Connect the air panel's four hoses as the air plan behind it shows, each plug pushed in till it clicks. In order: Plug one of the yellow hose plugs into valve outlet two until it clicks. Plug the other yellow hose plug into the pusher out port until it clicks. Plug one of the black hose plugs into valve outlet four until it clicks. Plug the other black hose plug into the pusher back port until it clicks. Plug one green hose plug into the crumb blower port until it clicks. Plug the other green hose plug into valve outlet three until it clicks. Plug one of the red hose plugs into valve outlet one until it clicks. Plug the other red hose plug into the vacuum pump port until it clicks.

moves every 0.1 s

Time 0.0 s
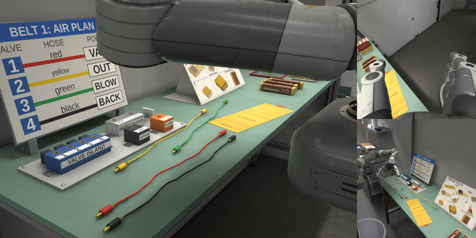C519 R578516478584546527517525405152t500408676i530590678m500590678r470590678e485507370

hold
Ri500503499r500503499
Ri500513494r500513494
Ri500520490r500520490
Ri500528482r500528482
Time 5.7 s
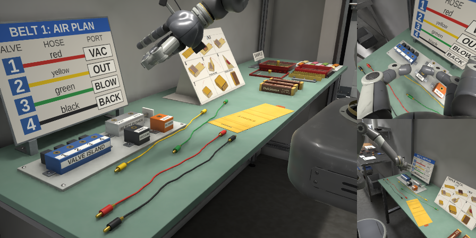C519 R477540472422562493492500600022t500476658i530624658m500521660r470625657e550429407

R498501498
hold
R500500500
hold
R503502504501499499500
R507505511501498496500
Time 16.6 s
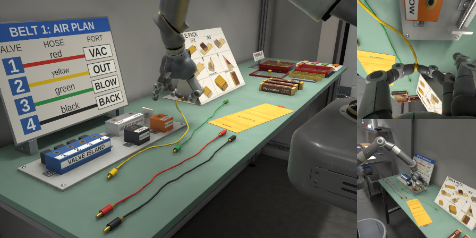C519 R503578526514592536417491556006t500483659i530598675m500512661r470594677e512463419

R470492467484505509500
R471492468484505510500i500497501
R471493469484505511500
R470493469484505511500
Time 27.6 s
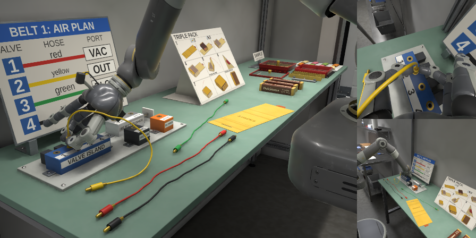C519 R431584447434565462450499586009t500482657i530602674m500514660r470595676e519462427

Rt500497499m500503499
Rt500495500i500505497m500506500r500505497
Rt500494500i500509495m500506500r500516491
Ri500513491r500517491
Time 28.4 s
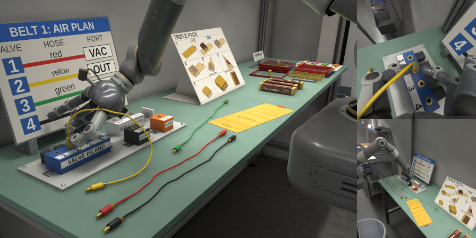C519 R433581448434565463450499587022t500476658i530619662m500521660r470620661e521460426

R515477508501507497500
R512482503503513494500r500501499
R509488497505518491500i500501499r500502498e504471463
R508492493504520489500i500501499e502474458
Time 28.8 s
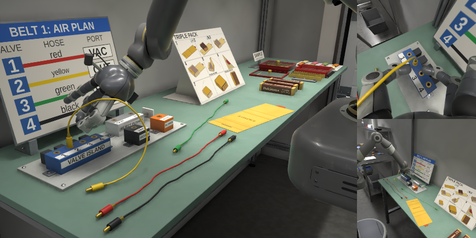C519 R439574450434572478467499594022t500476658i530624658m500522660r470623659e525448416

R507495490504521489500
R506497490503521489500
R504498489502521488500
R503499490501519489500
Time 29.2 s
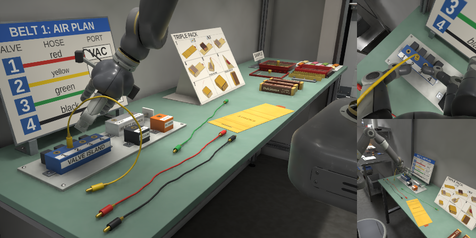C519 R442572446444583500498499600022t500476658i530625657m500522660r470623659e525440400

R502500491501518490500
R502500492501517491500
R501500492500517491500
R501501492499517490500
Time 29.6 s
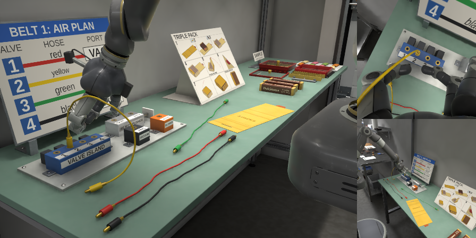C519 R444572443457589513525498597022t500476658i530625657m500522660r470623659e521440385

R501501492498518490500
R500500492497520490500
R501500492497521489500
R501500492496521489500
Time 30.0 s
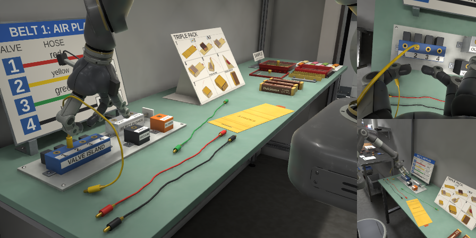C519 R445572440475595518552497586022t500476658i530625657m500522660r470623659e512448366

R501501492495521490500
R501501493494521490500
R501501494493521491500
R501502494492521492500
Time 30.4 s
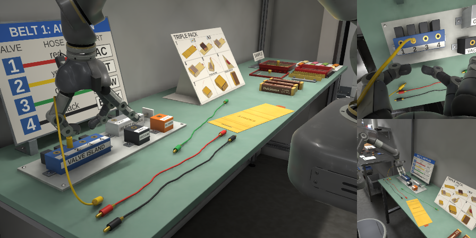C519 R446572437494599514576496565022t500476658i530625657m500522660r470623659e505458358

R502502494492521492500
R502502494491520493500
R502502494490520494500
R503502495490521495500
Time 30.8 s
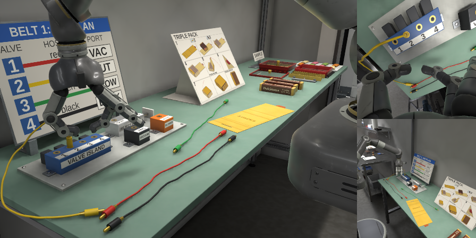C519 R447573433506600501592494538022t500476658i530625657m500522660r470623659e499465362

R503502495490521496500
R502502494489521497500e492510516
R503502494489521498500
R503502494489520498500
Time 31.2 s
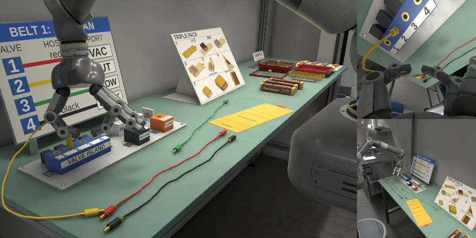C519 R448574431508598483599493507022t500476658i530625657m500522660r470623659e496469368

R504502494488520499500
R504503495489521501500
R505503494489521502500
R505503493489521502500
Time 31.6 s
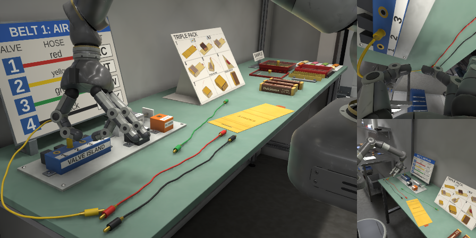C519 R449575427500594465597492476022t500476658i530625657m500522660r470623659e496469374

R505503493489521502500
R505504494490521503500
R505504493491521505500
R506505492491521505500
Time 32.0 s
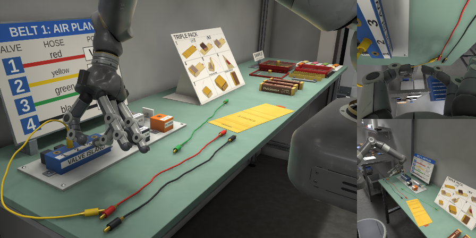C519 R451576424482587455585491448022t500476658i530625657m500522660r470623659e497467376

R506506492491520506500e501498498
R506508492491520506500
R505508492493518506500
R504508493494515505500
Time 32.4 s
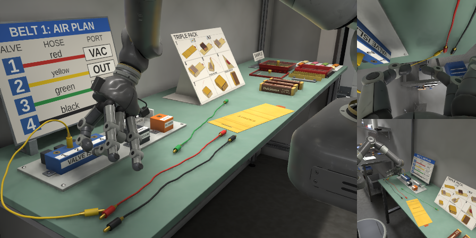C519 R453579420460579453566489426022t500476658i530625657m500522660r470623659e497466375

R504509494496511504500
R504511494498507503500
R503511495499503501500
R502509498
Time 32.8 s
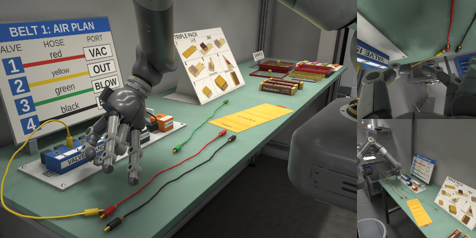C519 R454584418451575455557489419022t500476658i530625657m500522660r470623659e497468374

R501506500
hold
R500501499
hold
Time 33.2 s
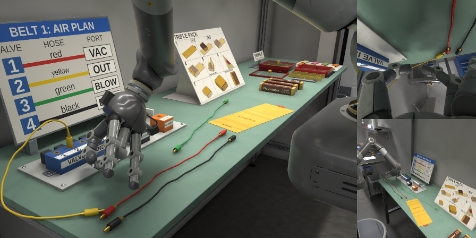C519 R454585418451575455557488419022t500476658i530625657m500522660r470623659e496469375

R500500500
hold
R500499500
R500495499500496500500
R500490498500492500500
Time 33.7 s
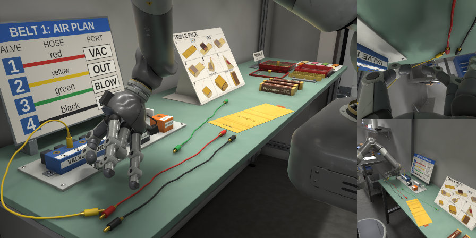C519 R454584417453575454559488420022t500476658i530625657m500522660r470623659e496468375

R500486498500487500500
R500484497500483500500
R499482496500480500500
R499481495500477500500
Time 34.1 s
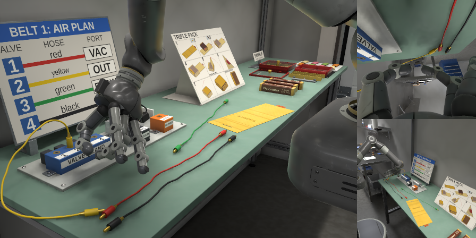C519 R454578416465575444577489437022t500476658i530625657m500522660r470623659e499464380

R500482495500476500500
R499483495499476500500
R499485494499476500500
R499486493500476500500e500502508
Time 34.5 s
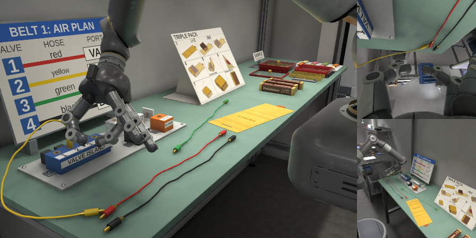C519 R455570413487575435594489469022t500476658i530625657m500522660r470623659e501462386

R499486492500476500500
R499487491500476499500
R500488491500477499500
R500490489499477500500
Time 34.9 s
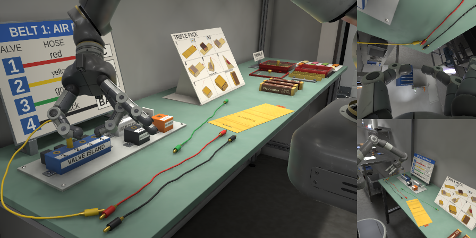C519 R455564409511575435599489504022t500476658i530625657m500522660r470623659e501462387

R500492487499476500500
R500494487500476500500
R501497486500476500500
R501499484500476500500
